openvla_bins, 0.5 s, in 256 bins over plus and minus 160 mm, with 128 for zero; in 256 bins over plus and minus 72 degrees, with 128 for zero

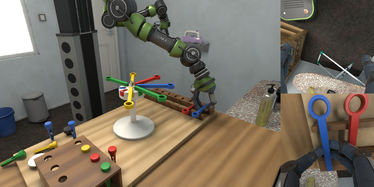R 280 63 802, 10 88 47, -70 -27 66, 7, tips 0 -13 144, 12 10 146, -12 11 146. L 175 -381 1313, 3 91 40, 51 -36 78, 126, tips 0 75 145, 12 -74 147, -12 -74 147. Base. Camera 449, -3 -91 -41

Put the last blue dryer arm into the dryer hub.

123 75 104 128 129 129 0 128 128 128 128 128 128 128 128 128 128 128 128 128 128 128 255 128 128 128 128 128 128 128 128 128 128 128 128
